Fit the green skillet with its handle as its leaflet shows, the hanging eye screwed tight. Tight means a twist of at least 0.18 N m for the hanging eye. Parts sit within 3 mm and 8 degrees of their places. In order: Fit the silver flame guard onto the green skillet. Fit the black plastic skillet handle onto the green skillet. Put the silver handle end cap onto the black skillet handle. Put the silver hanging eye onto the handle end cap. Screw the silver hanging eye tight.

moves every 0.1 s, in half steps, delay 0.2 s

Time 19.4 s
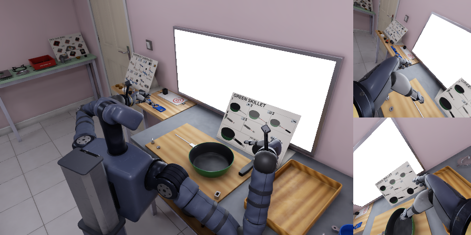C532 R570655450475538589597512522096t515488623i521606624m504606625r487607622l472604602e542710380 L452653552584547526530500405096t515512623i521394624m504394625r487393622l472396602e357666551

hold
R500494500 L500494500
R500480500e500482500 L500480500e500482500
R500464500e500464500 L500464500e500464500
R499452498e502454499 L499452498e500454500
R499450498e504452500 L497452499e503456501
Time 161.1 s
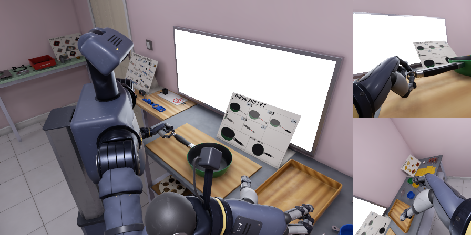C532 R534593331551538577580512441096t515488623i521606624m504606625r487607622l472604602e462648307 L478722564583552481445572457000t518459606i521449608m507455562r490457556l478458551e409687495

L500500500485506506500
L500500500468512516500t500498498i499503497m500501502r500501502l500501501
L504498502448518525500t500504500i499496499m500502507r500503503l501503503e462480550
L504496507431520533500t500510501i498489500m499500508r500502508l501502507
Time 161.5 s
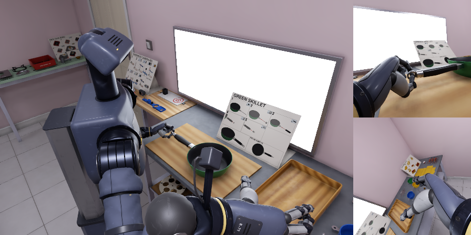C532 R534593331551538577580512441096t515488623i521606624m504606625r487607622l472604602e462648307 L478722564579554471440563451000t518459606i520449608m507455563r490457556l478458551e407686498

L499498510416516539500t500511502i498488500m499500510r500501505l501502507
L493502511406510545500t500508502m500500506r500500504
L487502514402502550500t500503500m500500502r500500502
L486500515399494553500m500500501r500500502l500500502
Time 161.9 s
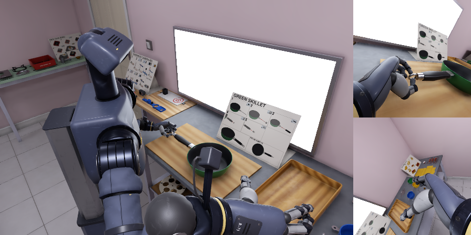C532 R534593331551538577580512441096t515488623i521606624m504606625r487607622l472604602e462648307 L477722564562546437424518438007t518468607i518438608m506456572r490459563l479461558e401681510

L489500509401484557500r500500502
L491498505404476558500r500500502
L494498501407466558500
L499496498410458561500e467470519
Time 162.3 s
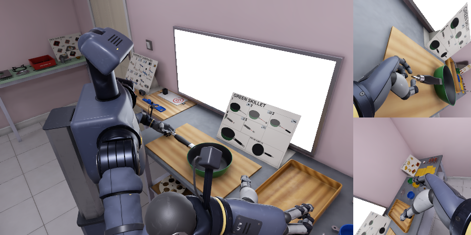C532 R534593331551538577580512441096t515488623i521606624m504606625r487607622l472604602e462648307 L474720565557509418440436451009t518470606i518436608m506456574r490459565l478461560e397672527

L501496497419452568500
L499496498425450573500
L499496498432452578500
L502496499439456582500
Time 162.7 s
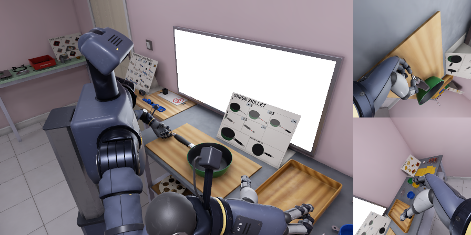C532 R534593331551538577580512441096t515488623i521606624m504606625r487607622l472604602e462648307 L475719566578497438485402486009t518470606i518436607m506456574r490459566l478461560e391667530

L508494498444462588500
L512496493448466594500
L510498494458474587500
L509498495468482569500
